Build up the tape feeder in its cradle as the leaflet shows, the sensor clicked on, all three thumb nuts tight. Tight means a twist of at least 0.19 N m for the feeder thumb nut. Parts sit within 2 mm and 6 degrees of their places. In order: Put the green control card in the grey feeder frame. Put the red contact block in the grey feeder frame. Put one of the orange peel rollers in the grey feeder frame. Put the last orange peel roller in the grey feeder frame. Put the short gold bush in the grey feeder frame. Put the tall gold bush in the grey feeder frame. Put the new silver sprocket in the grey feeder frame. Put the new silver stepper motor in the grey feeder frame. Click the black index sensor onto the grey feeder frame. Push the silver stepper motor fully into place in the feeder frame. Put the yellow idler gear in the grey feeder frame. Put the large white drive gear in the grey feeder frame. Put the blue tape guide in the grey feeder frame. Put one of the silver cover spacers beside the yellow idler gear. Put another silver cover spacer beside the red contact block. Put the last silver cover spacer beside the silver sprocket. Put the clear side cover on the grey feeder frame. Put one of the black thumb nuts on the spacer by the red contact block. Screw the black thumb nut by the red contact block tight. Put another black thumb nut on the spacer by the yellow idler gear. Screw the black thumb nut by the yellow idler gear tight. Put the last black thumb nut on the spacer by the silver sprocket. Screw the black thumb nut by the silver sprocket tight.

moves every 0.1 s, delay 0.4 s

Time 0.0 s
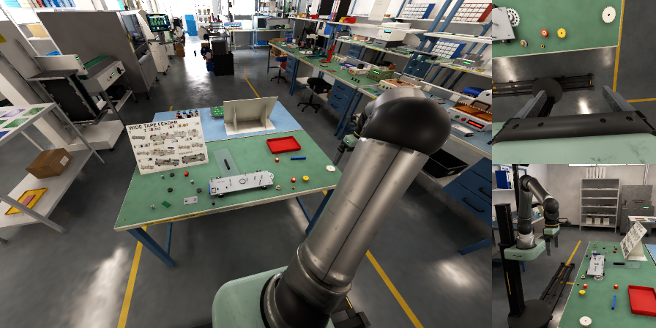C544 R610620377500600500598500522110e562535305

hold
R492500500501501500500
R479499499502502500500
R465501498504503501500
R455505499505504501500
R449509499505505501500
R448510498506505501460
R448510497506505501460
R448510498505505501460
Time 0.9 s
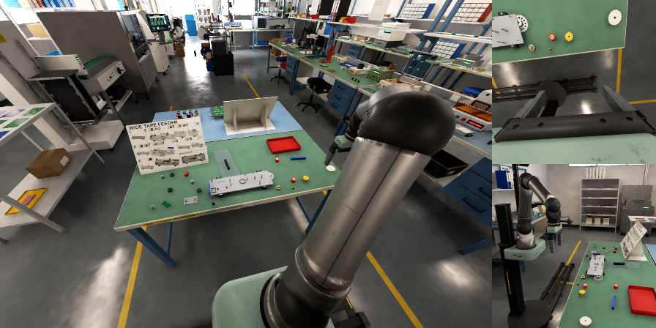C544 R598621377499600505598500518110e558532301

R449511499505505501486
R449510498506505501500
R448510498506505501500
R448510498506505500500
R449510498506505500500
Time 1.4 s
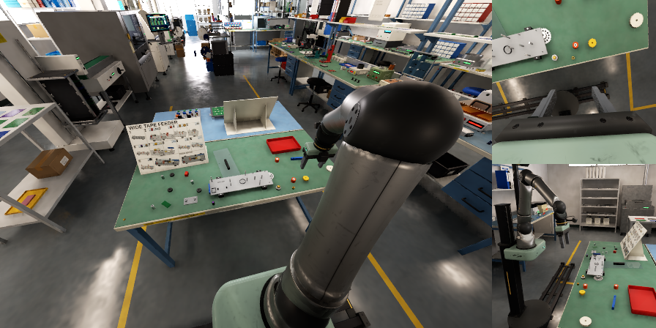C544 R569627376499599515600500508064e546526292

R449510498506505500500
R449511498505505500500
R449510498505505500500
R449510498506505500500
R448510498506505500500
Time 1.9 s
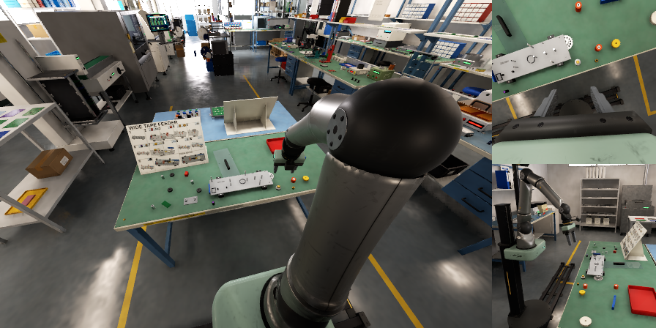C544 R540632374501596527600500498064e537523285

R448510498506506500500
R449510498506506500500
R449510498506505500500
R449510498506505499500
R450510498506506499500
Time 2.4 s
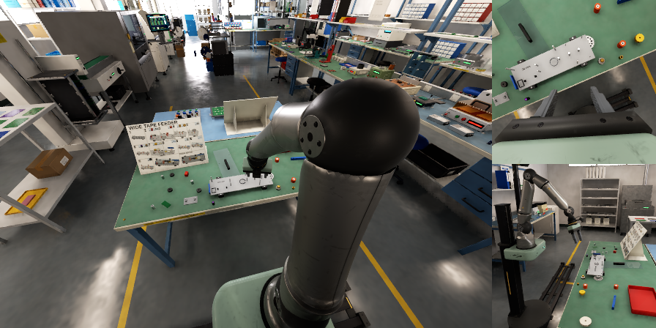C544 R512638373505593537599499488064e529524286

R450510498506506499500e471510514
R450510498505505499500
R449510498505505499500
R448510497506505499500
R450510497506505499500
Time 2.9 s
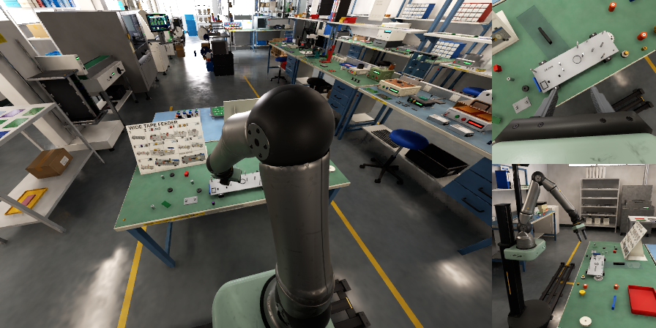C544 R486643372510588546598499479064e515527292

R450510497506505499500
R450510497506505498500
R450510498505505498500
R450510498505505498500
R450510497506505498500
